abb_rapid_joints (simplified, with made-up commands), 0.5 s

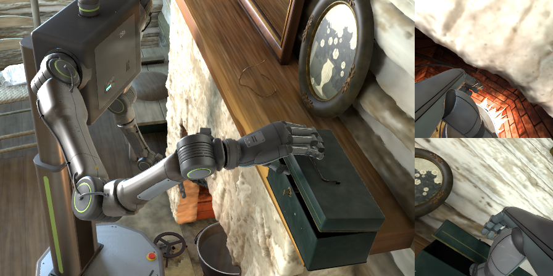R joints 58 55 76 -92 55 157, 808 -412 1572, 65 44 -62, 51 35 78, 66, tips 18 13 148, 25 97 149, 5 97 149, -15 98 145, -33 100 130. L joints -15 1 39 5 48 76, 328 279 661, 80 -47 -36, -51 -86 0, 114, tips 18 13 147, 25 -124 148, 5 -124 149, -15 -125 145, -33 -123 122. Torso joints 932. Camera 917 -1396 2388, -25 74 -63, 93 37 7
T_ROB_R: MoveAbsJ [57.8,54.5,76.3,-91.6,54.8,156.5], v10, fine, tool0;
T_ROB_R: g_MoveTo 66.0;
T_ROB_R: Set_thumb [17.8,13.3,147.8];
T_ROB_R: Set_index [24.9,97.0,149.2];
T_ROB_R: Set_middle [4.8,97.3,149.2];
T_ROB_R: Set_ring [-14.8,97.7,144.7];
T_ROB_R: Set_little [-32.6,100.4,129.8];
T_ROB_L: MoveAbsJ [-14.9,1.1,38.9,5.2,48.1,76.3], v10, fine, tool0;
T_ROB_L: g_MoveTo 114.2;
T_ROB_L: Set_thumb [17.9,12.6,147.0];
T_ROB_L: Set_index [25.1,-124.1,148.4];
T_ROB_L: Set_middle [4.8,-124.5,149.1];
T_ROB_L: Set_ring [-14.9,-125.3,144.7];
T_ROB_L: Set_little [-33.4,-122.9,122.4];
Set_torso [931.9];

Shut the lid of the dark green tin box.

T_ROB_R: MoveAbsJ [54.7,56.7,78.9,-89.2,53.2,156.8], v40, fine, tool0;
T_ROB_R: g_MoveTo 64.3;
T_ROB_R: Set_thumb [17.8,15.3,147.8];
T_ROB_R: Set_index [24.9,96.8,149.2];
T_ROB_R: Set_middle [4.9,97.3,149.1];
T_ROB_R: Set_ring [-14.8,98.1,144.6];
T_ROB_R: Set_little [-32.6,99.8,129.8];
